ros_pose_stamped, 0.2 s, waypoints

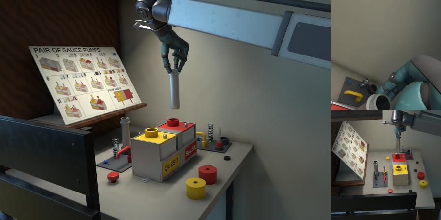R 735 -250 333, 0 -1 -100, -39 -92 1, 24, tips 15 26 122, 24 65 123, 6 66 122, -8 28 65, -17 31 57. Base. Camera 385 603 388, 40 -89 -22, -91 -41 -3
pose: {position: {x: 0.7353, y: -0.2501, z: 0.3332}, orientation: {x: 0.980, y: -0.200, z: 0.001, w: 0.007}}
gripper: {position: 0.0238}
thumb: {thumb_x: 0.0147, thumb_y: 0.0263, thumb_z: 0.1221}
index: {index_x: 0.0237, index_y: 0.0645, index_z: 0.1231}
middle: {middle_x: 0.0062, middle_y: 0.0655, middle_z: 0.1225}
ring: {ring_x: -0.0077, ring_y: 0.0279, ring_z: 0.0649}
little: {little_x: -0.0168, little_y: 0.0311, little_z: 0.0567}
base: {forward: 0.0000, left: 0.0000, turn_left: 0.000}

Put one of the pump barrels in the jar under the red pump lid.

pose: {position: {x: 0.7398, y: -0.2450, z: 0.3092}, orientation: {x: 0.980, y: -0.197, z: 0.002, w: 0.004}}
gripper: {position: 0.0091}
thumb: {thumb_x: 0.0178, thumb_y: 0.0516, thumb_z: 0.1129}
index: {index_x: 0.0219, index_y: 0.0507, index_z: 0.1197}
middle: {middle_x: 0.0059, middle_y: 0.0546, middle_z: 0.1184}
ring: {ring_x: -0.0078, ring_y: 0.0281, ring_z: 0.0642}
little: {little_x: -0.0162, little_y: 0.0307, little_z: 0.0577}
base: {forward: 0.0001, left: 0.0000, turn_left: 0.000}
